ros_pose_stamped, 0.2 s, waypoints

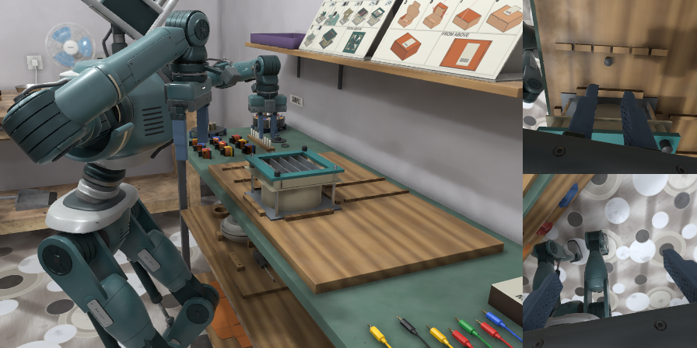R 299 -268 1099, 0 0 -100, 0 -100 0, 110. L 337 306 980, 0 -1 -100, 93 38 -1, 26. Base. Camera 586 -1072 1333, -18 93 -33, 98 19 1
right_pose: {position: {x: 0.2995, y: -0.2680, z: 1.0994}, orientation: {x: -1.000, y: 0.000, z: 0.000, w: 0.000}}
right_gripper: {position: 0.1100}
left_pose: {position: {x: 0.3369, y: 0.3057, z: 0.9795}, orientation: {x: 0.557, y: 0.830, z: -0.004, w: 0.000}}
left_gripper: {position: 0.0256}
base: {forward: 0.0000, left: 0.0000, turn_left: 0.000}

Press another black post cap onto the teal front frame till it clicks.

right_pose: {position: {x: 0.2995, y: -0.2681, z: 1.0993}, orientation: {x: -1.000, y: 0.000, z: 0.000, w: 0.000}}
left_pose: {position: {x: 0.3361, y: 0.3064, z: 0.9595}, orientation: {x: 0.557, y: 0.830, z: -0.004, w: 0.000}}
base: {forward: -0.0001, left: 0.0001, turn_left: 0.001}
